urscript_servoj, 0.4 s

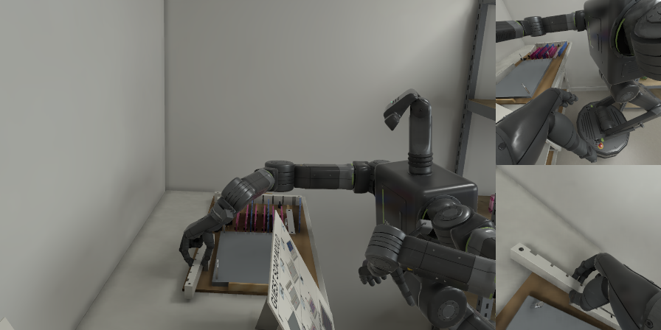R joints 96 12 -85 72 52 -83 73, 649 -30 46, 1 0 -100, 97 -22 1, 19, tips 15 29 124, 24 63 126, 6 64 125, -10 41 66, -21 40 59. L joints 66 92 -52 130 141 -83 -33, 210 260 96, -50 -8 -87, -15 99 0, 96, tips 15 12 123, 21 -106 124, 4 -106 125, -13 -107 122, -28 -104 102. Torso joints 208. Base. Camera 740 1249 659, -17 -95 -25, -99 16 4
servoj([1.6789, 0.2117, -1.4748, 1.2543, 0.9001, -1.4522, 1.2790]) # right
rq_move(204) # right
set_thumb([0.015, 0.029, 0.124]) # right
set_index([0.024, 0.063, 0.126]) # right
set_middle([0.006, 0.064, 0.125]) # right
set_ring([-0.010, 0.041, 0.066]) # right
set_little([-0.021, 0.040, 0.059]) # right
servoj([1.1579, 1.6112, -0.9052, 2.2768, 2.4527, -1.4550, -0.5800]) # left
rq_move(0) # left
set_thumb([0.015, 0.012, 0.123]) # left
set_index([0.021, -0.106, 0.124]) # left
set_middle([0.004, -0.106, 0.125]) # left
set_ring([-0.013, -0.107, 0.122]) # left
set_little([-0.028, -0.104, 0.102]) # left
set_torso([0.208])
set_base([0.000, 0.000, 0.0000])

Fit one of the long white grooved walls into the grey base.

rq_move(254) # right
set_thumb([0.017, 0.047, 0.119]) # right
set_index([0.022, 0.052, 0.122]) # right
set_middle([0.006, 0.055, 0.122]) # right
set_ring([-0.010, 0.041, 0.063]) # right
set_little([-0.021, 0.040, 0.057]) # right
